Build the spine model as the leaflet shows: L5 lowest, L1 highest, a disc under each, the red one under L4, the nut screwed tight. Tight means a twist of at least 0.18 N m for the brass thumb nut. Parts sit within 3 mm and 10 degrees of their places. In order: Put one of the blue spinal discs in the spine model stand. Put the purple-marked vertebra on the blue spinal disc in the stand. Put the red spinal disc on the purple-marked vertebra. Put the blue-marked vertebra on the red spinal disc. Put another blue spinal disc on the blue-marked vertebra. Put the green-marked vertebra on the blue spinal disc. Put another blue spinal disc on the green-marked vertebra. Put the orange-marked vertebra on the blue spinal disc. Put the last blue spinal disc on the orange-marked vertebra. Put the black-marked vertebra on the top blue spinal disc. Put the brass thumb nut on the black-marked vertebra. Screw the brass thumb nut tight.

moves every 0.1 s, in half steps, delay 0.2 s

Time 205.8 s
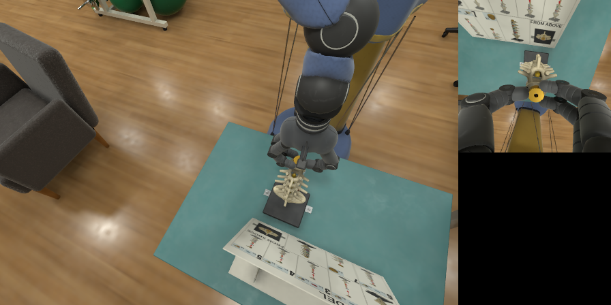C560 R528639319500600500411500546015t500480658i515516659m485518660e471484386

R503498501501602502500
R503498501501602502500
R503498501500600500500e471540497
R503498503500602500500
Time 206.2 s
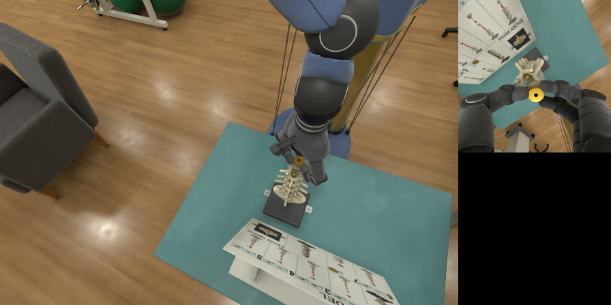C560 R528639319500600500467500594015t500480658i515516660m485518660e464491385

R503498503499600503500
R503500503501600502500e478538494
R503500503501602502500
R503498503501602502500
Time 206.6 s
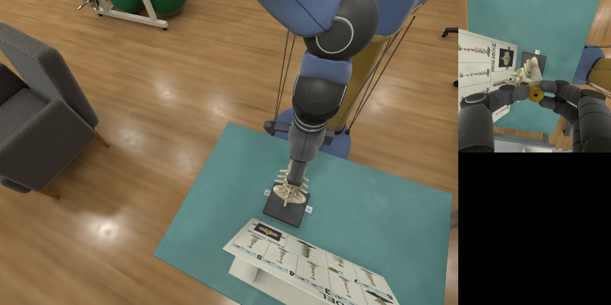C560 R527639319500600500540500592015t500480658i515516660m485518660e457499385

R503500503500602500500e480538498
R503498503500600500500e487526499
R503498503501596502500e495514498
R505498502501592502500
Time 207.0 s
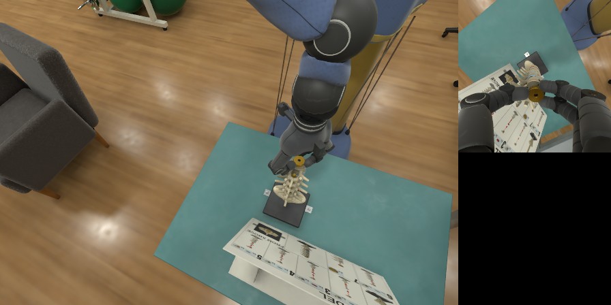C560 R527639320500600500592499539015t500480658i515516659m485518660e453507385

R505498502499590503500
R503500503498592501500e486534497
R503500503500596500500
R503498503501596502500e488532497
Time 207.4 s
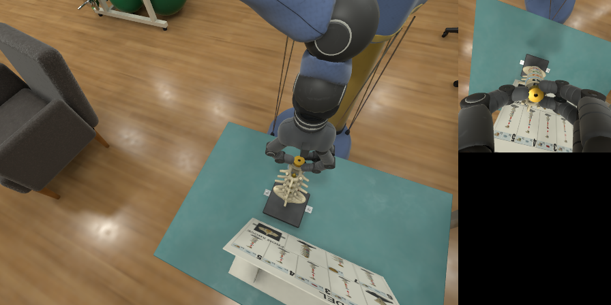C560 R527639320500600500596500471015t500480658i515516659m485518660e450511385

R504498500501598502500
R504500500500598500500e490532498
R505498502500596500500
R503498503501596502500
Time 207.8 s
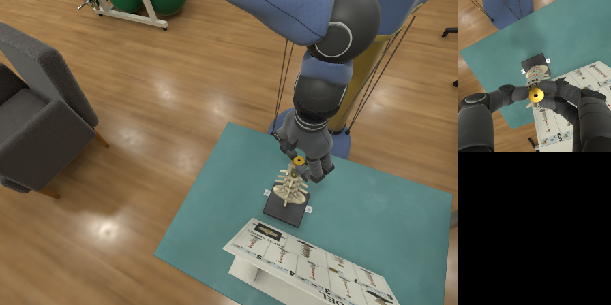C560 R528639320500600500553500415015t500480658i515516659m485518660e448518384

R503500501501594502500e492528497
R503500501500564500500
R503498501500526500500
hold
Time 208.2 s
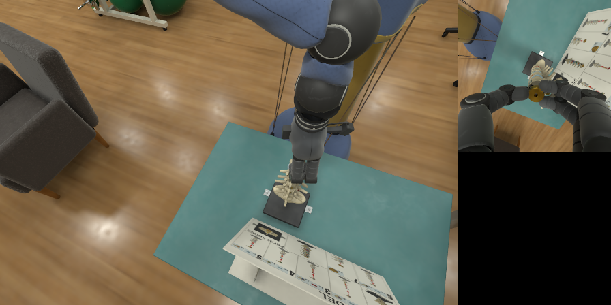C560 R528639320500600500487500401015t500480658i515516659m485518660e446524384

hold
Rt500505498i500496498m500495498e503490501
Rt500501500i500499500m500499500e506484499
R503498503500498500500t500499500i500501500m500501500e507478501
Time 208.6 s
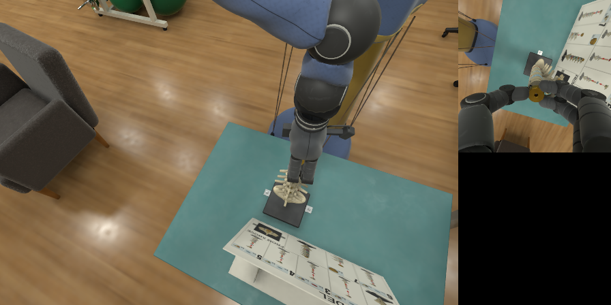C560 R528639320500600500482500402015t500480658i515516659m485518660e446524384

R503500503500490500500t500498500i500502500m500502500e509476501
R501500502500456500500t500496500i500503500m500503500e511476500
R501498502500422500500t500496500i500504500m500503500
R501498502500406500500m500503500e510474502
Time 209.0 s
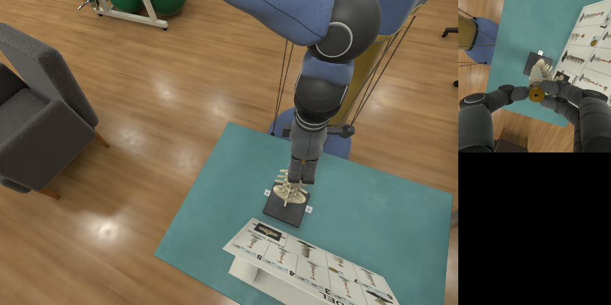C560 R528639320500600500488500401019t500478658i515519660m485520660e447519384

R502496499500402500500
R502496499500402500500i500502500e510468504
R502498499499404498500
R502498499500406500500
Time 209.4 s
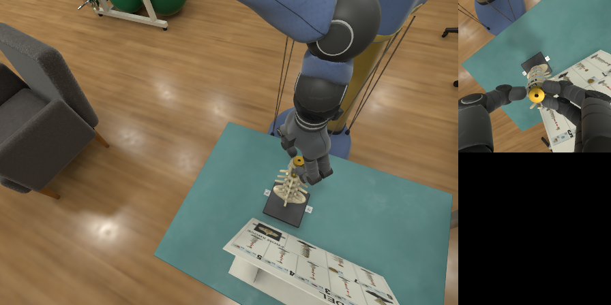C560 R528639320499600500555500416025t500475658i515522660m485523660e450513385

R502498499500410500500
R501496497500412500500
R504498498502408499500
R504498498500402500500
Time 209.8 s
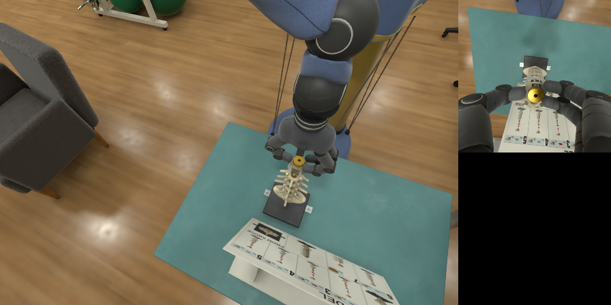C560 R528639320500600500595500470027t500475658i515523660m485524660e452507385

R504498498500400500500
R502496499500400500500e523470499
R504498498500400500500
R506496498499400498500e526466500
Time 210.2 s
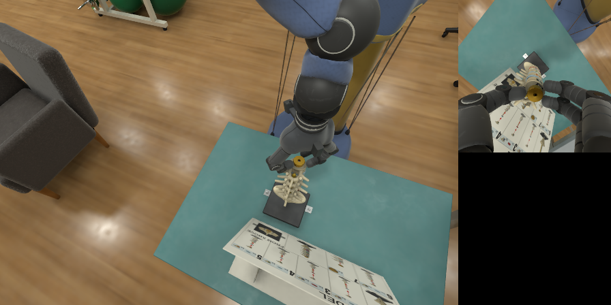C560 R528639320500600500591500541026t500475658i515523660m485523660e456502385

R504498500499398498500
R502496499500398500500
R504498500500398500500e532468499
R506496499500398500500
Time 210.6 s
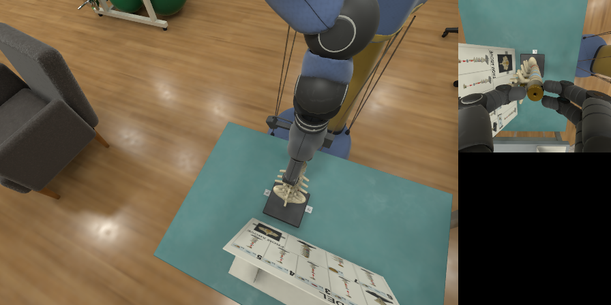C560 R528639320500600500538500592026t500475658i515523660m485523660e462494385

R505496502500400500500e533468501
R504498500499398498500
R504498500499398498500e535468500
R503498503500398500500
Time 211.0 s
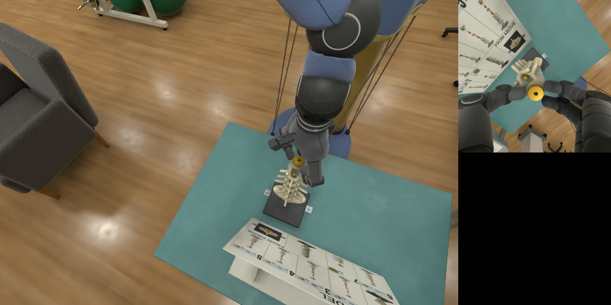C560 R528639320499600500464499593026t500475658i515523660m485523660e469486385

R505496502500398500500
R503498503500398500500e538474501
R501496502500400500500
R503496503500400500500e542472502
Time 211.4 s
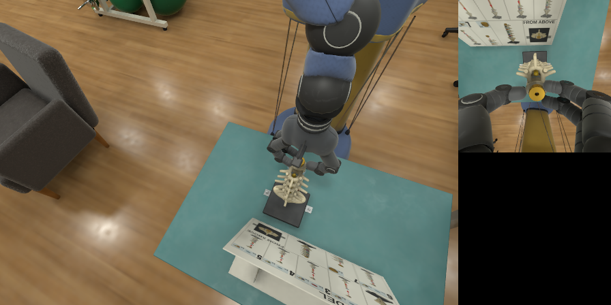C560 R529639320500600500410499543027t500475658i515523660m485523660e477479386

R503496503499398498500
R503498503499398498500e545476498
R501498502500398500500
R503498501500398500500
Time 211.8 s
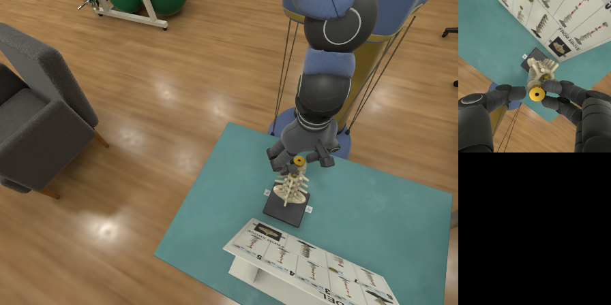C560 R529639320500600500405500469027t500475658i515523660m485523660e487472387

R503498501500402500500
R501496502500434500500
R501496502500472500500
hold
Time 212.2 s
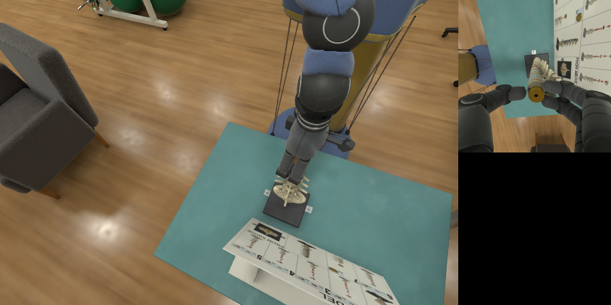C560 R529639320500600500449500414027t500475658i515523660m485523660e497467387

hold
R503498501500502500500t500503500i500498500m500498500
Rt500506500i500495500m500495500e481512497
R503498501500502500500e472518496
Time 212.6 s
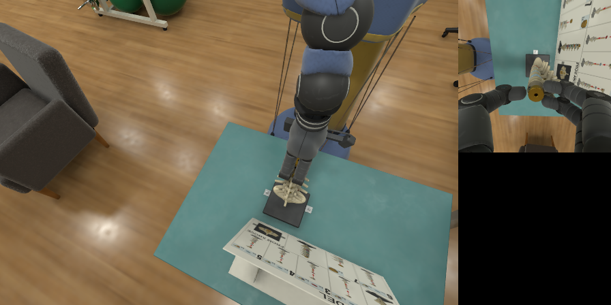C560 R528639320500600500454500411026t500475658i515523660m485523660e499466387

R503500501500504500500i500495500m500499500e470518495
Rt500498500i500495500m500501500e472518495
Rt500499499i500499499m500498499e472518495
R503500501500502500500t500503498i500498498m500495498e474518496
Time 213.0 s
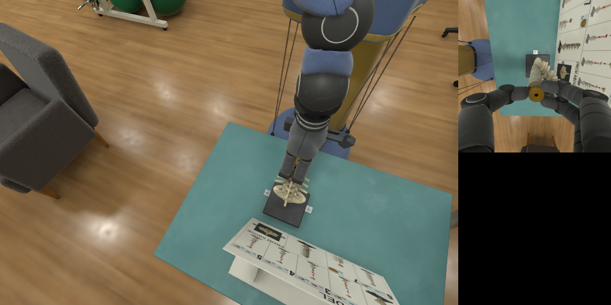C560 R528639320500600500452500412018t500479658i515519660m485521660e494468387

R503498501500508500500t500506497i500496497m500493497e472520496
R503498501500542500500t500506497i500495497e464526496
R504498500501580502500t500507497i500494498m500493497
R504498500501598502500t500506497i500495498
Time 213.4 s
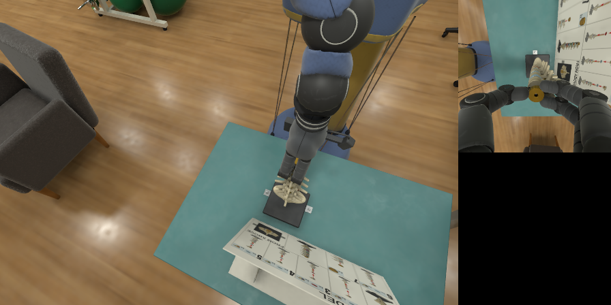C560 R528639320500600500447500415017t500479657i515517659m485520660e489471387

R504498500500602500500
R504498500500602500500t500506497e456536495
R503498501501602502500
R504498500501602502500
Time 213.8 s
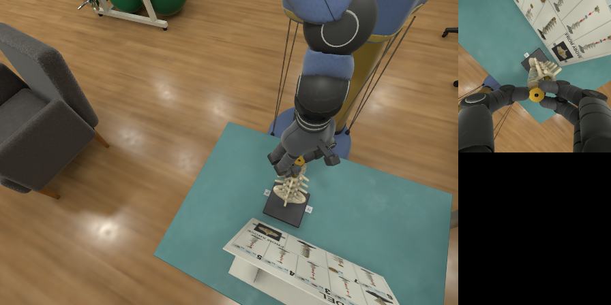C560 R529639320500600500404501472016t500480657i515517659m485519659e479478386

R503498501499600503500
R503498501498602501500e465538495
R503498501500602500500
R503498503500600500500
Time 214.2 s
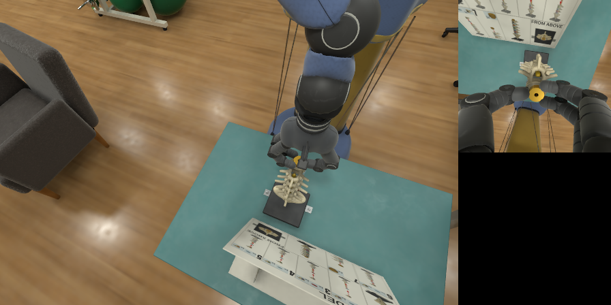C560 R528639319500600500411500545015t500480657i515517659m485519659e470485386

R503500503501600502500e472540495
R503498503501602502500
R503498503501602502500
R503498503500602500500e474538496
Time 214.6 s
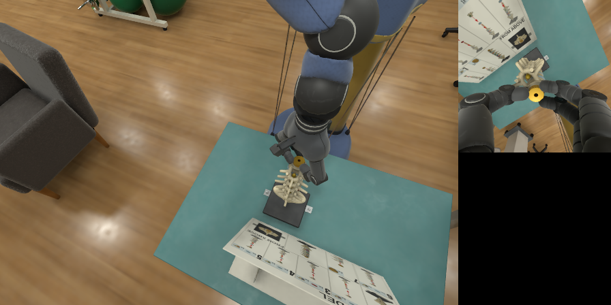C560 R528639319500600500466500594015t500480657i515517659m485518659e463492386

R503498503500602500500
R503498503501602502500
R503500503501602502500e481540495
R503498503499600503500
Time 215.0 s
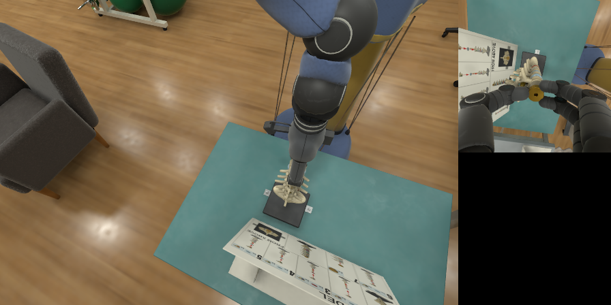C560 R527639319501600500540500592015t500480657i515517659m485518659e457500385

R505498502499596503500
R505498502501590502500e490524496
R505498502500590500500e495512498
R505498502500594500500
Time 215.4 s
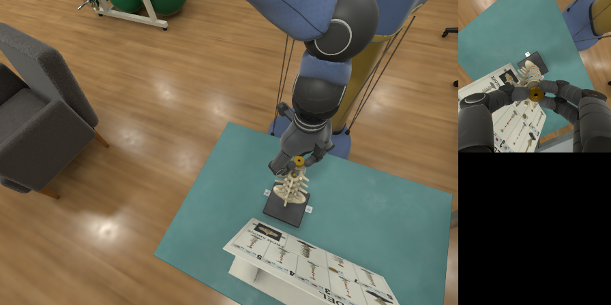C560 R527639320500600500591500542015t500480657i515517659m485518659e452508385

R506498504500596500500e487528499
R505500502501596502500
R505498502501596502500
R505498502501596502500e486536497
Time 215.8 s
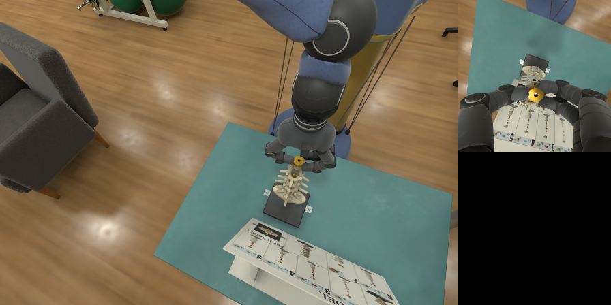C560 R527639320500600500596500473015t500480657i515516659m485518659e450512385

R505500502500596500500
R505498502500596500500e488532498
R505498502501596502500
R505498502501598502500
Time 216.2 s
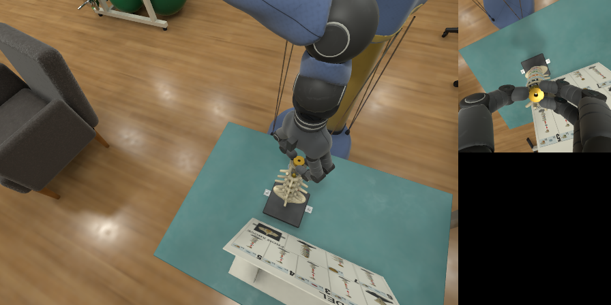C560 R528639320500600500555500417015t500480657i515517659m485518659e447519385

R505498502499596503500e492530497
R503498501501568502500
R503498501500530500500
hold
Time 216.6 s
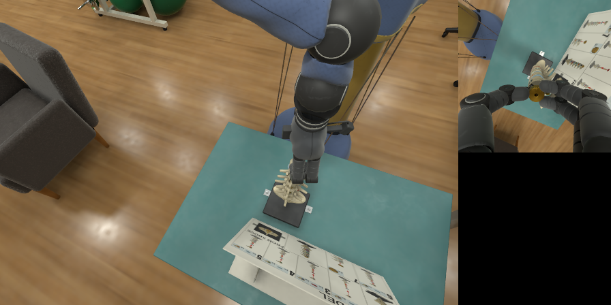C560 R528639320500600500489500401015t500480657i515517659m485519659e445525384

Rt500504498i500497499m500496499
hold
Rt500502499i500498499m500498499e503490501
Rt500499500i500500499m500500499e507478501
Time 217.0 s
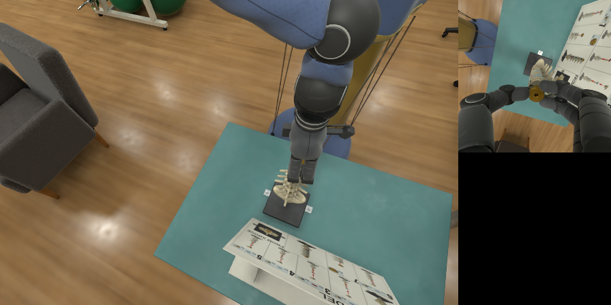C560 R528639320500600500482500402016t500480657i515517659m485519659e445526384

R503498501500498500500t500498500i500502500m500502500e509476501
R503498501500496500500t500497500i500503500m500503500e507478501
R503498501500470500500t500497500i500503500m500503500e507478501
R503498501500432500500
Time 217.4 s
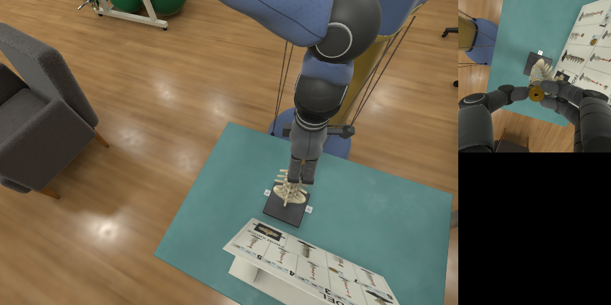C560 R528639320500600500483500401019t500478657i515519659m485521659e446522384

R503498501500410500500e508472503
R500498500500402500500i500502500
R500496500500402500500e512472502
R502498499500402500500t500499501i500502501
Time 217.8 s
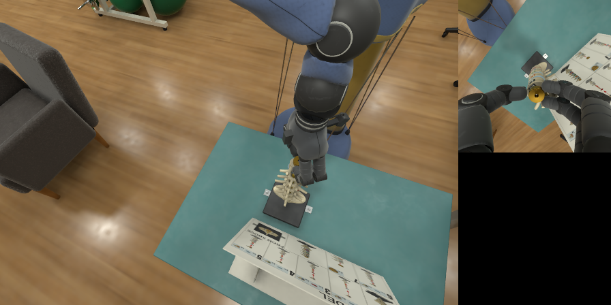C560 R528639320500600500533500406024t500476657i515521659m485523659e449516384

R501496497499404498500e514470503
R502498499502408499500e507484501
R502498499500414500500
R504498498500412500500
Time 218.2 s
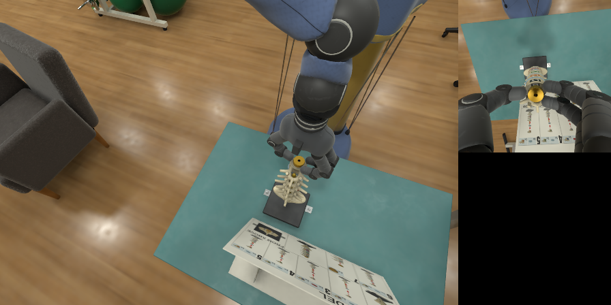C560 R527639320500600500587500451026t500475658i515523660m485523659e452509385

R504496498500406500500
R504498498500402500500m500500501e517474499
R504498498500402500500
R504496498500400500500e522466501
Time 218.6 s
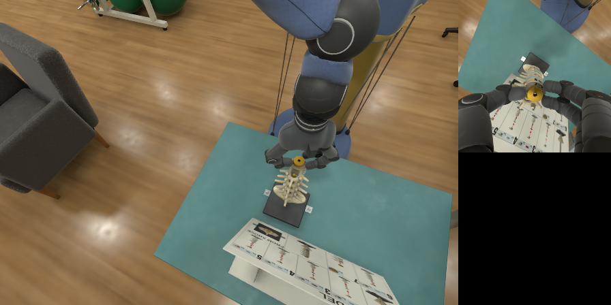C560 R528639320500600500599500517026t500475658i515523660m485523660e454505385

R504498500499398498500
R504496498499398498500e525466502
R504496498500398500500
R504496500500398500500
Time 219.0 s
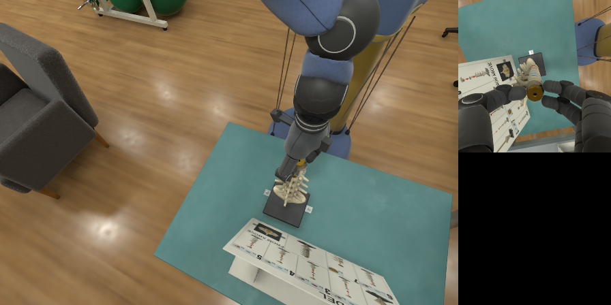C560 R528639320500600500560500580026t500475658i515523660m485523660e459498385

R504498500500398500500e530468498
R504498500500398500500
R504498500500400500500e535466500
R505498502499400498500
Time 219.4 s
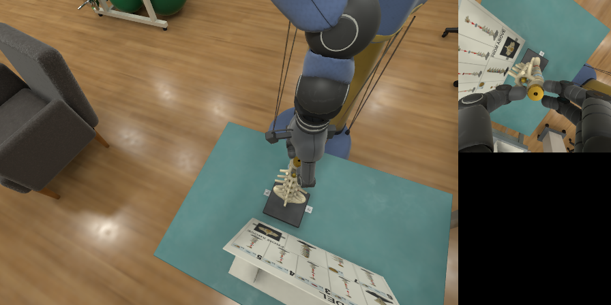C560 R528639319499600500489500599026t500475658i515523660m485523660e465490385

R505496502499398498500
R503496503500398500500e539468499
R503498503500398500500
R503498503500398500500
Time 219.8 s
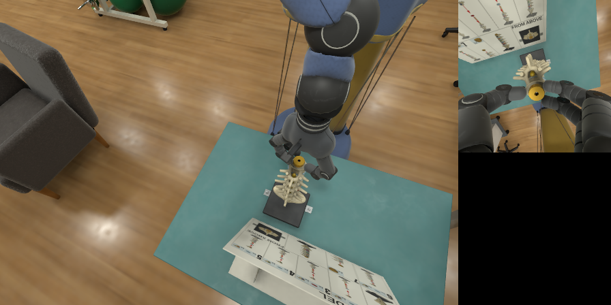C560 R529639320500600500424500564026t500475658i515523660m485523660e473483386

R503498503500400500500e542472502
R503496501500400500500
R503496501500398500500
R501496502499398498500e544476501
